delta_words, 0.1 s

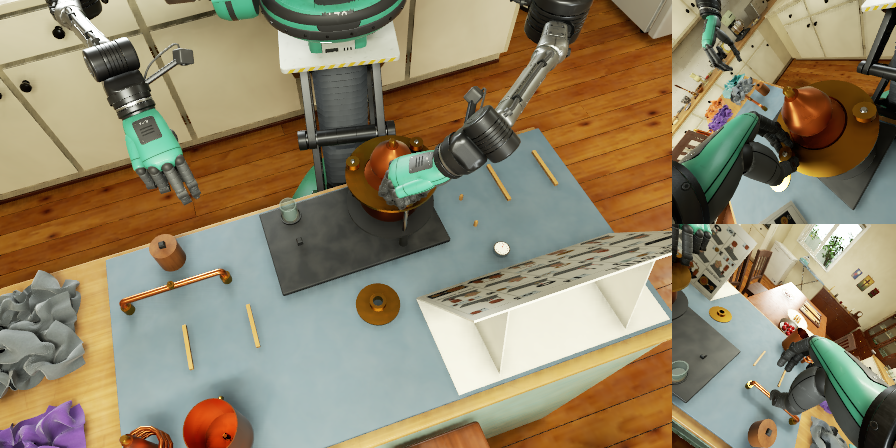R -301 676 495, 6 99 -13, 46 -14 -88, 37, tips 15 21 124, 24 73 125, 6 72 125, -10 40 66, -21 39 59. L 79 739 496, -1 100 0, 99 1 -14, 15, tips 22 -32 123, 25 -61 125, 5 -61 124, -10 -41 57, -21 -41 52. Base. Camera 929, -6 85 52, 100 7 0

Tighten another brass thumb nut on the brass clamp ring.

R away 1t500500500i500500501m501500500r500500500l500500500 L up 2 cw 10 close 15t491476490i496514494m501510495r499499499l500500500 B500500500
